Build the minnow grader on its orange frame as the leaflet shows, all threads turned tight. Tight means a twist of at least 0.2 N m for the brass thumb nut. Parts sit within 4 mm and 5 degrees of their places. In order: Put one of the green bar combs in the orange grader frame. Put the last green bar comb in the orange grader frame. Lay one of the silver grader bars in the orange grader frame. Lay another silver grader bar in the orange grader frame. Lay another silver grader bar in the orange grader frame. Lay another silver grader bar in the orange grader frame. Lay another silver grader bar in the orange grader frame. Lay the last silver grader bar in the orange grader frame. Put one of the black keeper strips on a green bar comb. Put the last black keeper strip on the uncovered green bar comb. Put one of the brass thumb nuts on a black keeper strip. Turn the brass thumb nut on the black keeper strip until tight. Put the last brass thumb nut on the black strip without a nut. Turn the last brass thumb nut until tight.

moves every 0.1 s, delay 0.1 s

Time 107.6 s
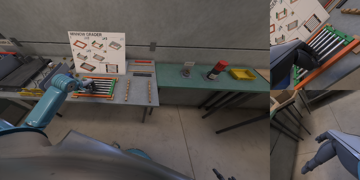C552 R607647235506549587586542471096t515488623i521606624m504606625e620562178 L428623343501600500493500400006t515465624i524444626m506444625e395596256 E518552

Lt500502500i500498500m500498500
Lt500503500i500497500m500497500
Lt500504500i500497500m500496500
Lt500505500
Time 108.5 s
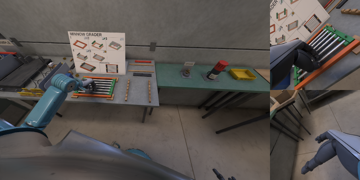C552 R607647235506549587586542471096t515488623i521606624m504606625e620562178 L428623343501600500493500400013t515467623i524439625m506439625e395596256 E518552

L505471502503500500500t500502501m500499500
L511464505507500500500t500497500i500499500m500501500
L521467509512500500500
L531474514516500500500
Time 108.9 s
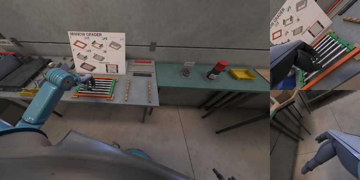C552 R607647235506549587586542471096t515488623i521606624m504606625e620562178 L431612344501600505493505400019t515472624i524438625m506437625e394595260 E518552

L540483518517500499500t500498500
L545488522516500497500i500501500
L547494524512500496500
L548499525508501496500
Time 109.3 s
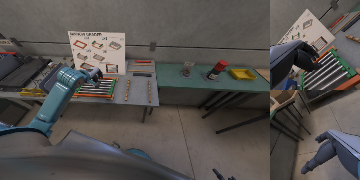C552 R607647235506549587586542471096t515488623i521606624m504606625e620562178 L446603352502596528494528404015t515468624i524438625m506438625e403600267 E518552

L549500526506501496500
L549500526504501496500
L549500526502501496500
L548500526500501497500
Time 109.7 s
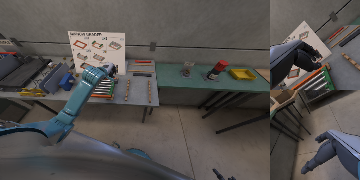C552 R607647235506549587586542471096t515488623i521606624m504606625e620562178 L467603364508593536495537407015t515468624i524438625m506438625e419604277 E518552

L549500526499500497500
L549500526497500498500
L549501527495501499500
L548503527492501500500e532475537
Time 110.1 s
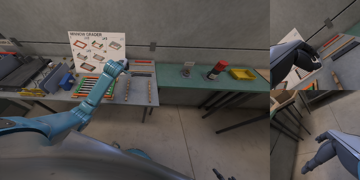C552 R607647235506549587586542471096t515488623i521606624m504606625e620562178 L488603375511593534496535406015t515468624i524438625m506438625e438603289 E518552

L546510526488501502500e524465543
L540517525485500504500e525458541
L532521520484500506500e532461530
L524520515485500506500e536465520
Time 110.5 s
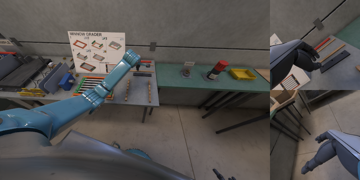C552 R607647235506549587586542471096t515488623i521606624m504606625e620562178 L508607385508598519494519402015t515468624i524438625m506438625e451589305 E518552

L517517510488500505500e530473512
L511512507492500503500
L505507503496500501500
hold
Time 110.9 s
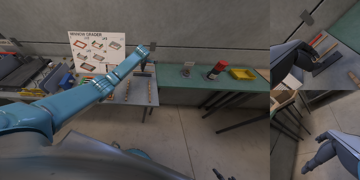C552 R606647235506549587586542471096t515488623i521606624m504606625e620562178 L516614390501600501493501400015t515468624i524438625m506438625e464576311 E518552

hold
hold
Lt500503500i500497500m501497500
Lt500509500i500491500m501491500
Lt500511500i500489500m500489500
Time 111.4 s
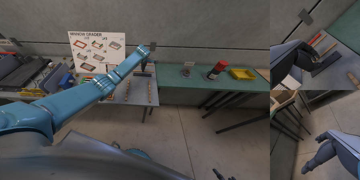C552 R607647235506549587586542471096t515488623i521606624m504606625e620562178 L516614390501600500493500400015t515468624i524438625m506438625e464576312 E518552

Li500491500m500491500
hold
hold
hold
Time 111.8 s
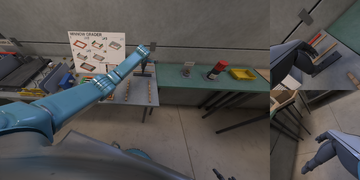C552 R607647235506549587586542471096t515488623i521606624m504606625e620562178 L516614390501600500493500400037t515479624i524427625m506427625e464576312 E518552

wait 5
L500502500
L499509501
L499518502500501501500
L499523502
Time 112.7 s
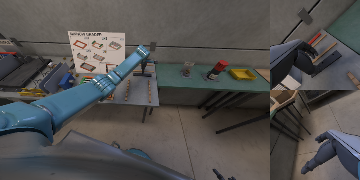C552 R607647235506549587586542471096t515488623i521606624m504606625e620562178 L516616390501600500493500400038t515479624i524427625m506427625e464576311 E518552

L499523501
L499519500
L500513500
L500507500
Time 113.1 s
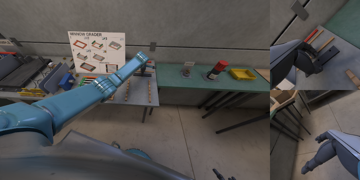C552 R607647235506549587586542471096t515488623i521606624m504606625e620562178 L515625390500600500492500400038t515479624i524427625m506427625e465577310 E518552

hold
hold
L500502500499500500500t500495500i500505500m500505500
hold
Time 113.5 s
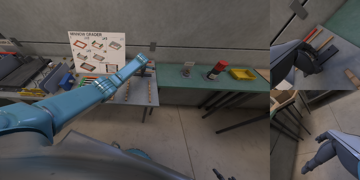C552 R607647235506549587586542471096t515488623i521606624m504606625e620562178 L515626391500600500492500400037t515479624i524427625m506427625e466578310 E518552

Li500505500m500505500
Lt500496500i500506500m500505500
L499502499i500506500m500505500
Lt500501500i500506500m500501500
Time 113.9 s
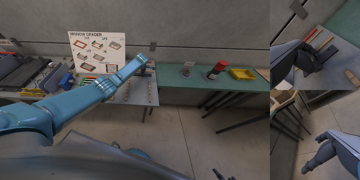C552 R607647235506549587586542471096t515488623i521606624m504606625e620562178 L516626391500600500492500400028t515475624i524432626m506432626e466577310 E518552

Lt500498499i500502499m500501499
Lt500493499i499503499m500502499
Lt501492499m500503499
hold
Li500504499m500504499
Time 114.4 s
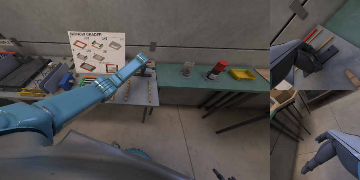C552 R607647235506549587586542471096t515488623i521606624m504606625e620562178 L515626391500600500492500400026t515474624i524433626m507433625e466577310 E518552

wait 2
L499499500500500500500
L499495500
L500488500
L499482500500501500500
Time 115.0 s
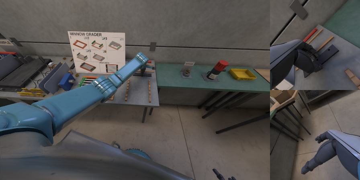C552 R607647235506549587586542471096t515488623i521606624m504606625e620562178 L515625390500600500492500400026t515475625i524434625m507434625e465578310 E518552

L494480496502505499500
L487481492504509499500
L481488489505513499500
L478494487506516499500
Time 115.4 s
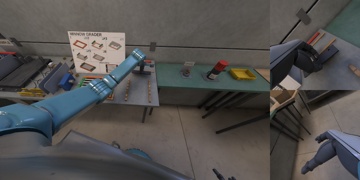C552 R607647235506549587586542471096t515488623i521606624m504606625e620562178 L512617388501600504483504402026t515475625i524434625m507434625e459581310 E518552

L477498486507517499500
L477498485507518499500
L478498485507518500500
L478498486507517500500
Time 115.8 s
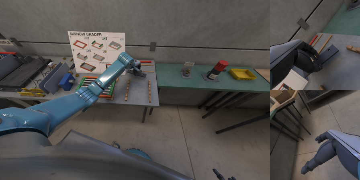C552 R607647235506549587586542471096t515488623i521606624m504606625e620562178 L502616383505599514458514410026t515475625i524434625m507434625e442589305 E518552

L477498486506517501500
L476498486505517502500
L476498486504518502500e460492494
L476498486503518503500
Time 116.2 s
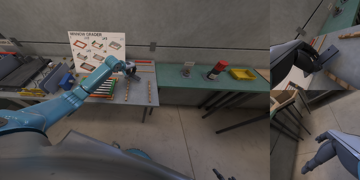C552 R607647235506549587586542471096t515488623i521606624m504606625e620562178 L492615377507597521437521425026t515475625i524434625m507434625e425591301 E518552

L476498486501518504500
L476497486500518504500
L477497486499518504500t501492498
L477498486498518505500
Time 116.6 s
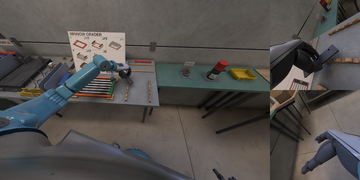C552 R607647235506549587586542471096t515488623i521606624m504606625e620562178 L482614371508597522418518445026t515475625i524434625m507434625e410585299 E518552

L477498487497518505500
L477497488496517505500
L477497488495517505500
L478497487494517505500
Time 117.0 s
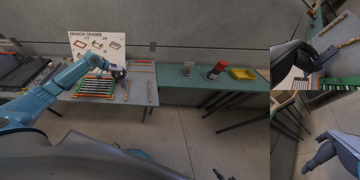C552 R607647235506549587586542471096t515488623i521606624m504606625e620562178 L472613365505599516406510467026t516474624i524434625m507434625e402579298 E518552

L478497488494517504500
L479498488493517504500
L480498489493516503500
L482497490494515503500
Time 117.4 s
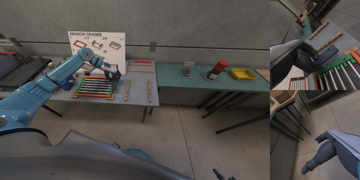C552 R607647235506549587586542471096t515488623i521606624m504606625e620562178 L463612359502600506400503492026t516474624i524434625m507434625e399574299 E518552

L486498492496511502500
L490499494497507501500
L495500497498504501500
hold
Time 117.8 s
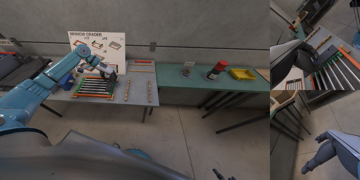C552 R607647235506549587586542471096t515488623i521606624m504606625e620562178 L458611356501600500400501506026t516474624i524434625m507434625e398572300 E518552

hold
hold
L501503500501500502500
L502507499502500503500
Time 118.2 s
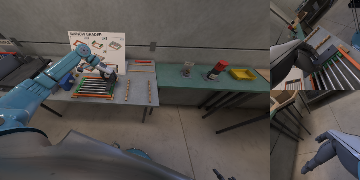C552 R607647235506549587586542471096t515488623i521606624m504606625e620562178 L458611356500600500400500507026t516474624i524434625m507434625e399572301 E518552

L502509499
L501509499
L500508500
L500507500
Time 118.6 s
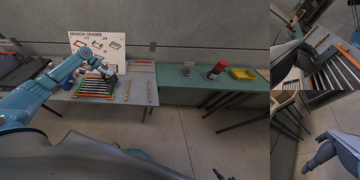C552 R607647235506549587586542471096t515488623i521606624m504606625e620562178 L458615355497600501400497507026t516474624i524434625m507434625e399573300 E518552

hold
hold
hold
L500504500500501501500
L500509500
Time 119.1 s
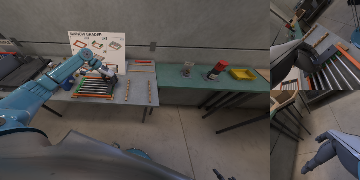C552 R607647235506549587586542471096t515488623i521606624m504606625e620562178 L458616355497600501400497507026t516474624i524434625m507434625e399574300 E518552

L500511500
L500511500
L500507500501500500500
hold
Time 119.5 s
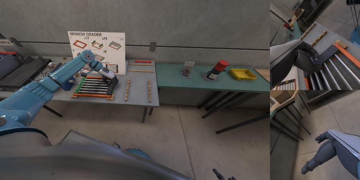C552 R607647235506549587586542471096t515488623i521606624m504606625e620562178 L458620356497600501400496508026t516474624i524434625m507434625e400575300 E518552

hold
Lt500495499i499502500m500502500
Lt500498500i500501500m500501500
Lt500501500i500499500m500499500
Lt500501500i500499500
Lt500502500i500498500m500498500
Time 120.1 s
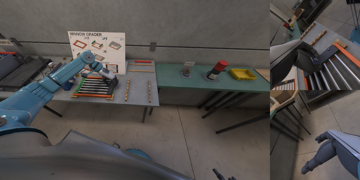C552 R607647235506549587586542471096t515488623i521606624m504606625e620562178 L458621356497600502400496508028t516476625i524433626m507433626e400575299 E518552

Lt500502500i500497500m500497500
Lt500504500i500496500m500496500
Lt500503500i500496500m500496500
hold
hold
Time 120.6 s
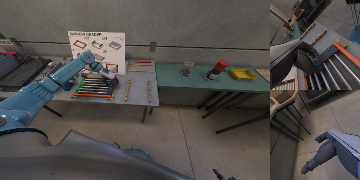C552 R607647235506549587586542471096t515488623i521606624m504606625e620562178 L458621356496600502400496508036t515479625i524428626m507428626e400575299 E518552

L500499500
L500493500
L501484500
L504473499501500499500
L510466497503500498500
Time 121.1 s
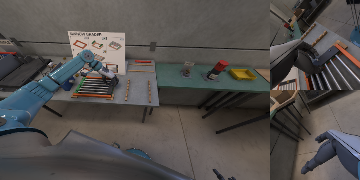C552 R607647235506549587586542471096t515488623i521606624m504606625e620562178 L458618355496600502400496508037t515480625i524427626m507427626e399574300 E518552

L523469493508500495500
L535476490513500493500
L542479488515500491500
L544479487515500490500
